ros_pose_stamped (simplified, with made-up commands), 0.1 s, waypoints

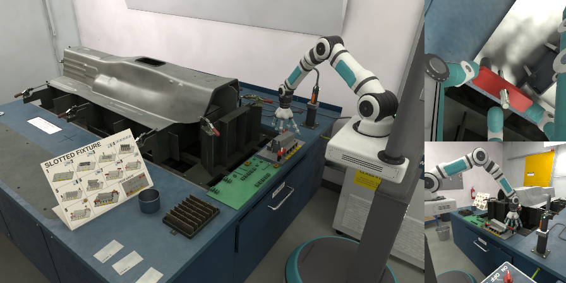R 579 -268 69, -3 1 -100, 29 96 0, 54, tips 0 -40 147, 100 -33 140, 24 38 147, -12 16 140, -90 -29 145. Base. Camera -166 1357 996, 54 -68 -50, -78 -62 0
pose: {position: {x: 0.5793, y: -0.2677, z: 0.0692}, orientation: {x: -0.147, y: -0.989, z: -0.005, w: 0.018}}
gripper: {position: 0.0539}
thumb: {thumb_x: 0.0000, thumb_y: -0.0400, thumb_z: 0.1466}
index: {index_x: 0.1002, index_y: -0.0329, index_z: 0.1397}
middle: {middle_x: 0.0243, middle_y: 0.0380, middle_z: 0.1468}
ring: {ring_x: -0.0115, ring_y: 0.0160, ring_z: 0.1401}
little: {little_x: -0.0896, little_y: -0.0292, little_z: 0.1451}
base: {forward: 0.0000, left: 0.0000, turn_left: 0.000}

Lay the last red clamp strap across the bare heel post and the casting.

pose: {position: {x: 0.5788, y: -0.2679, z: 0.0692}, orientation: {x: -0.147, y: -0.989, z: -0.005, w: 0.018}}
gripper: {position: 0.0395}
thumb: {thumb_x: 0.0000, thumb_y: -0.0350, thumb_z: 0.1446}
index: {index_x: 0.0997, index_y: -0.0325, index_z: 0.1405}
middle: {middle_x: 0.0213, middle_y: 0.0300, middle_z: 0.1448}
ring: {ring_x: -0.0109, ring_y: 0.0154, ring_z: 0.1402}
little: {little_x: -0.0904, little_y: -0.0298, little_z: 0.1451}
base: {forward: 0.0004, left: 0.0001, turn_left: 0.001}
